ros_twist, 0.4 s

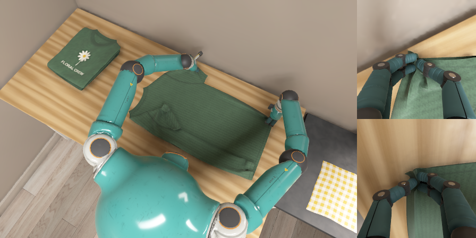R 630 -278 817, 0 -1 -100, -100 0 0, 0, tips 0 -7 143, 12 8 144, -12 8 144. L 743 213 820, 58 1 -82, -39 -87 -29, 0, tips 0 8 142, 12 -8 144, -12 -9 144. Base. Camera -10 -95 1958, 34 18 -92, 48 -88 0

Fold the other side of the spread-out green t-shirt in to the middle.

right_twist: {linear: {x: -0.008, y: -0.002, z: -0.002}, angular: {x: 0.00, y: 0.00, z: 0.00}}
right_gripper: {position: 0.000}
right_thumb: {thumb_x: 0.000, thumb_y: 0.027, thumb_z: -0.015}
right_index: {index_x: 0.000, index_y: -0.022, index_z: -0.011}
right_middle: {middle_x: 0.000, middle_y: -0.023, middle_z: -0.012}
left_twist: {linear: {x: -0.002, y: 0.002, z: -0.001}, angular: {x: 0.01, y: 0.00, z: -0.02}}
left_gripper: {position: 0.000}
left_thumb: {thumb_x: 0.000, thumb_y: -0.015, thumb_z: -0.008}
left_index: {index_x: 0.000, index_y: 0.011, index_z: -0.003}
left_middle: {middle_x: 0.000, middle_y: 0.014, middle_z: -0.006}
cmd_vel: {linear: {x: 0.000, y: 0.000}, angular: {z: 0.000}}
